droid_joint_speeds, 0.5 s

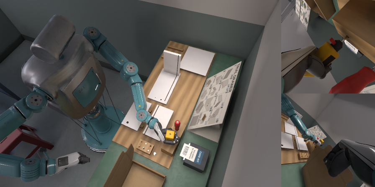R joints 64 108 -56 122 140 -33 -49, 416 -356 308, 32 28 -91, 68 59 42, 0, tips 21 44 80, 17 48 125, 6 43 74. L joints 71 -6 -85 44 -42 -39 22, 739 -38 186, 93 38 0, -38 93 -1, 0, tips 20 -54 100, 21 -54 115, 5 -42 99. Torso joints 306. Base. Camera 800 -371 1172, -32 42 -85, 89 45 -11

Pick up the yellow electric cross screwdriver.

[0.00, 0.01, 0.00, 0.01, 0.00, 0.00, 0.00, 1.00, 0.000, 0.000, 0.000, 0.000, 0.000, 0.000, 0.000, 0.000, 0.000, 0.04, 0.06, 0.04, 0.16, 0.14, -0.04, -0.18, 1.00, 0.000, 0.000, 0.000, 0.000, 0.000, 0.000, 0.000, 0.000, 0.000, 0.000, 0.000, 0.000, 0.000]
